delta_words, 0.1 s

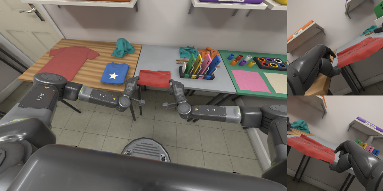R 172 527 405, -17 69 70, 10 -69 71, 27, tips 15 18 124, 15 76 125, 6 43 74, -10 40 66, -21 39 60. L -44 527 434, 25 71 66, -10 70 -71, 27, tips 15 -18 124, 15 -76 125, 6 -44 74, -10 -40 66, -21 -39 59. Base. Head 8 54. Camera 556, -1 85 53, 100 1 0

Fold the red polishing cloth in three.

R right 2 down 18 away 11 tipaway 1 open 1t500500500i500500500m500500500r500500500l500500500 L right 1 down 18 away 12 tipaway 0 open 1t500500500i500500500m500500499r500500499l500500500 B500500500 E500500
